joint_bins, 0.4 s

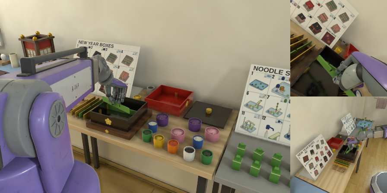R joints -24 78 70 -22 -47 37, 654 229 117, 0 -1 -100, 100 -5 0, 0, tips 16 39 122, 21 55 121, 4 52 124, -12 48 119, -28 50 106. Torso joints 691. Base. Camera -119 -336 619, 79 42 -45, 47 -88 0

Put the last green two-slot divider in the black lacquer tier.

132 127 132 143 128 114 2 129 137 123 127 124 126 128 126 127 128 127 128 128 128 128 128 128 128 128
